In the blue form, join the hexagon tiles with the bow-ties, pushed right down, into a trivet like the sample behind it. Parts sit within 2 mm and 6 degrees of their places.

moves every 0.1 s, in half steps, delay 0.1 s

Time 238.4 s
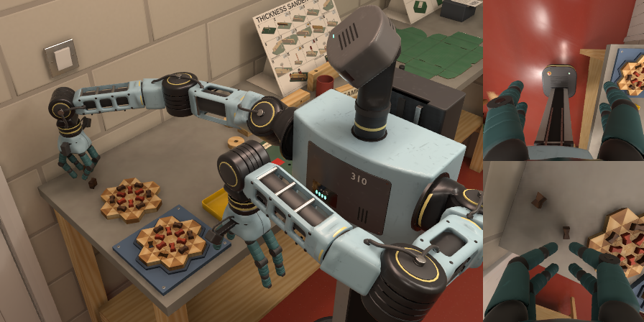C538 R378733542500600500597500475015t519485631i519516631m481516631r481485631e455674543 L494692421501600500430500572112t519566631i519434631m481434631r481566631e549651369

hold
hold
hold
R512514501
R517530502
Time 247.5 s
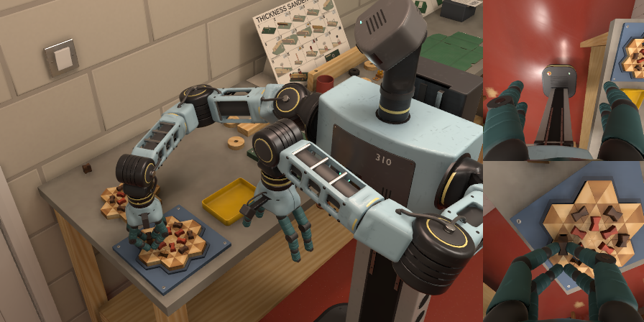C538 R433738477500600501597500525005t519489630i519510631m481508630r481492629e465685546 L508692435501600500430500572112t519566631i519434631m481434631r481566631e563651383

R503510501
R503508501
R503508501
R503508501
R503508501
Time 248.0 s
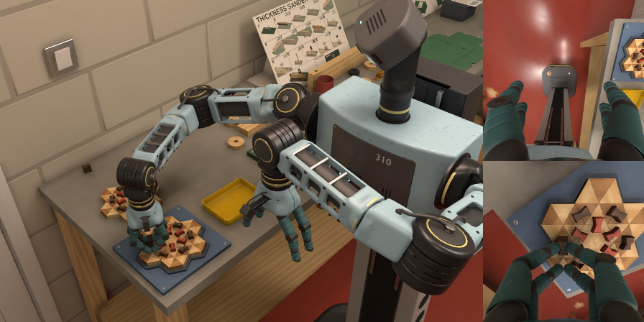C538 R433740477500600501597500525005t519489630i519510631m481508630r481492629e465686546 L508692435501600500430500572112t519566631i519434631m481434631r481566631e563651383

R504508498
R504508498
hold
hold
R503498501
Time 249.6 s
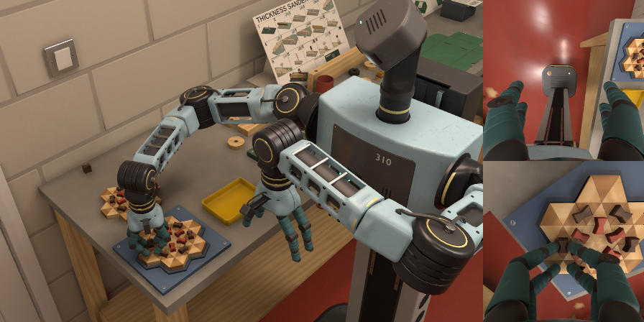C538 R434742477500600501597500525014t519485630i519515631m481514630r481487630e465686546 L508692435501600500430500572112t519566631i519434631m481434631r481566631e562651383

Rt500499501i500501501m500502501
Rr500498501
Ri500501500
R503492501
R501476502
R495462512503498501500
R480454531507496501500
R463458555513494502500
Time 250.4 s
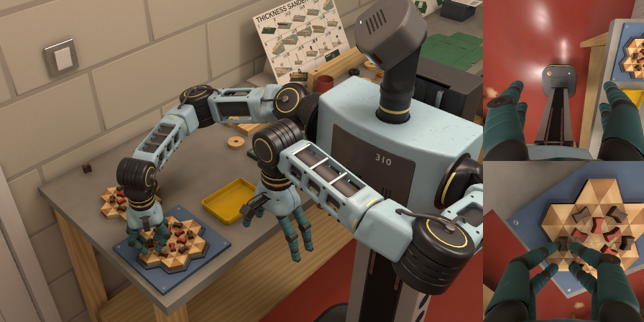C538 R433739477500600501597500525016t519484631i519516631m481516631r481484631e465685546 L508692435501600500430500572112t519566631i519434631m481434631r481566631e562651383

R449468579516492505500
R438476593522488507500
R434486602524488508500
R432492603525488509500
R430494604523488510500
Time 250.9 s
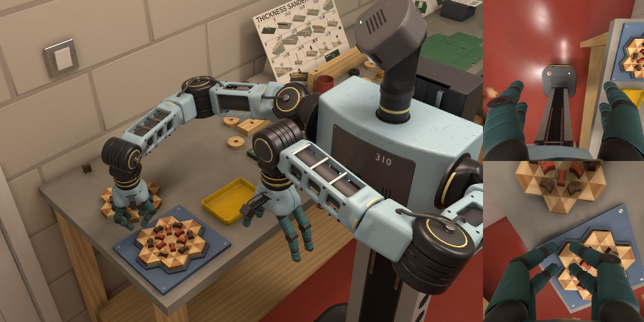C538 R422732494496599513595499531016t519484631i519516631m481516631r481484631e466681550 L508692436501600500430500572112t519566631i519434631m481434631r481566631e563651383

R430496604523486510500
R431496606524486512500
R433496605524486512500
R431496606524488512500
R430496604524488512500
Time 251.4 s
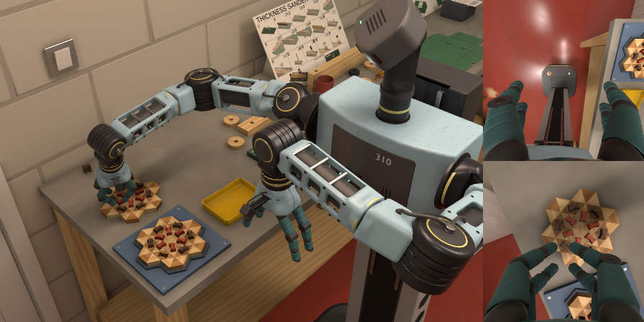C538 R406732517488595529592500540016t519484631i519516631m481516631r481484631e468677554 L508692435501600500430500572112t519566631i519434631m481434631r481566631e563651383

R430496604525486514500
R432496603524486515500
R433496605524486515500
R431496606524486515500
R430498604522486516500
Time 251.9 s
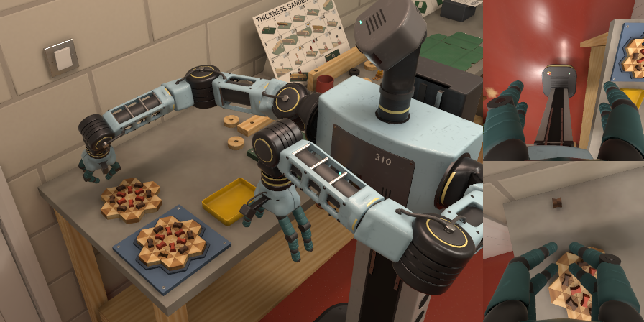C538 R390731539477588542588499548016t519484631i519516631m481516631r481484631e469676555 L508692435500600500430500572112t519566631i519434631m481434631r481566631e563651383

R433502600522486516500
R437506596519488515500
R445514585518488513500
R458522567515490512500
R472526546512492510500
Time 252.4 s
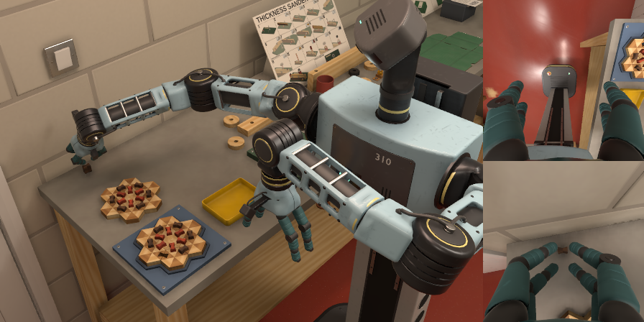C538 R375733563465578552582499557016t519484631i519516631m481516631r481484631e468679553 L508692435500600500430500572112t519566631i519434631m481434631r481566631e563651383

R485526524
R496520509
hold
R504504498
hold
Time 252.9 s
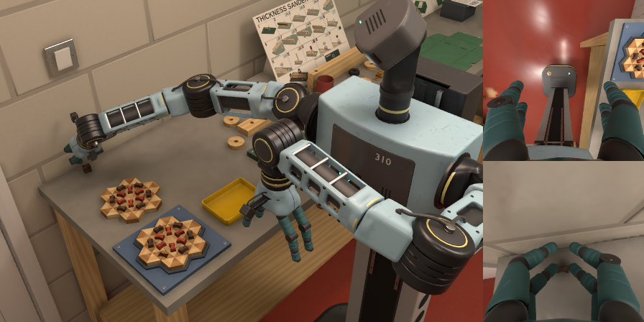C538 R371737567461574554581500559016t519484631i519516631m481516631r481484631e467681552 L508692435501600500430500572112t519566631i519434631m481434631r481566631e563651383

hold
hold
R504500500t500493500i500507500m500507500r500493500
R504506498
R504516500
R504524498m500503500
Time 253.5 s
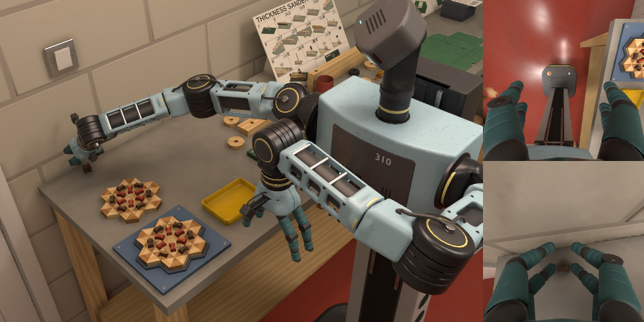C538 R371738567461574554581500559025t519479631i519520631m481520631r481480631e467681552 L508692435501600500430500572112t519566631i519434631m481434631r481566631e563651383

R504526500
R503524501
hold
hold
hold
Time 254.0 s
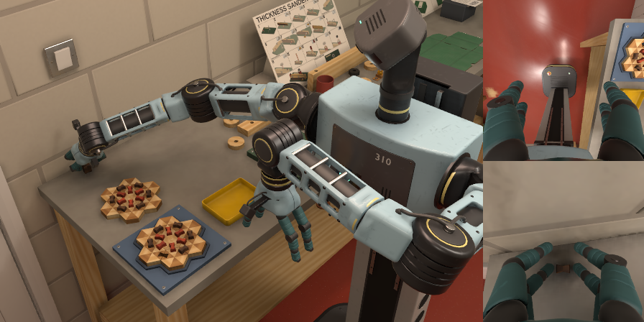C538 R371743567461574554581500559030t519477631i519523631m481523631r481477631e467684550 L508692435501600500430500572112t519566631i519434631m481434631r481566631e563651383

R504498500
hold
Rt500506500i500495500m500495500r500505500
hold
Rm500495500r500505500
Rt500503499m500497499r500503499
R504494500t500504498i500495498m500494498r500505498
R504478500t500501500i500498500m500498500r500502500
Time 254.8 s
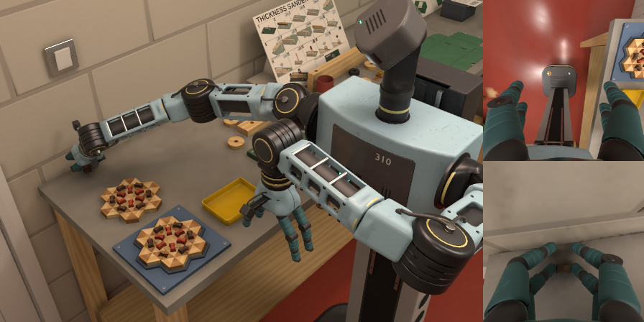C538 R371743567461574554581500559019t519483631i519518631m481518631r481482631e467684550 L508692435501600500430500572112t519566631i519434631m481434631r481566631e563651383

R504460498r500502500
R505436493500496500500
R508422485500490500500t500499500m500498500r500503500
R512430467500478500500m500497499
R518448448500466500500r500503500
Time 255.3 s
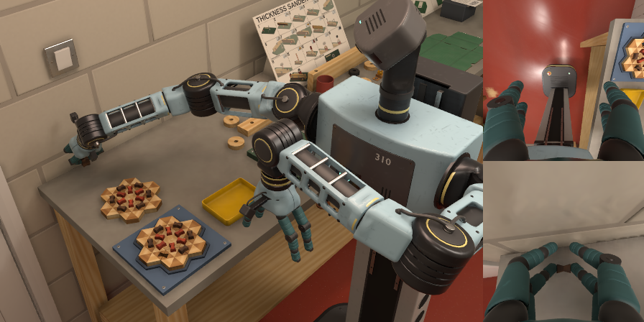C538 R372735566459574554580500560016t519484631i519516631m481518632r481482631e468680553 L508692435501600500430500572112t519566631i519434631m481434631r481566631e563651383

R520470435500458500500
R525484431500454500500m500497499
R527492430497454499500r500504499
R528496429497454499500m500496499
R530498428497454499500
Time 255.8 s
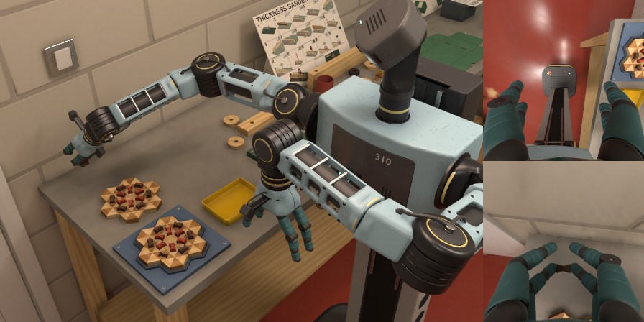C538 R375727553446574540559500581017t519483631i519516631m481518631r481482632e473670562 L508692435501600500430500572112t519566631i519434631m481434631r481566631e563651383

R532498427499454498500r500504498
R535500428499454498500
R536500427499454498500
R538498426500454500500r500504498
R540498425500454500500e515486512
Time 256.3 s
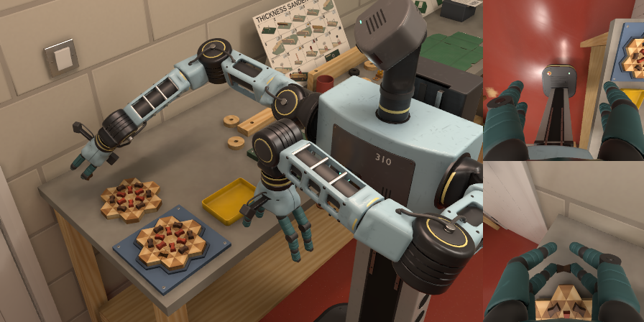C538 R381727537436574520529499596017t519483631i519516631m481518631r481483631e478663566 L508692435501600500430500572112t519566631i519434631m481434631r481566631e563651383

R543498426499454498500m500495498r500505498
R545498427497454499500r500505499
R547498426497454499500
R550500427498454501500
R552500428500454500500m500495499
